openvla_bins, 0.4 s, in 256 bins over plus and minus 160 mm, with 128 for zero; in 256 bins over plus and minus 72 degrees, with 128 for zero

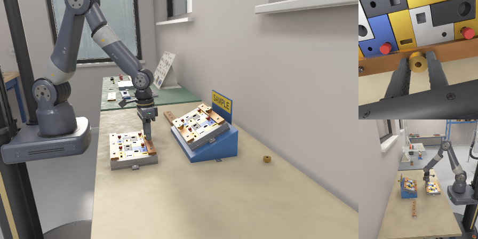R -126 63 1060, 3 95 32, -33 -29 90, 26. Base. Camera 457, -3 -95 -32

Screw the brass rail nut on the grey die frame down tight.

128 128 128 128 144 133 0 128 128 128
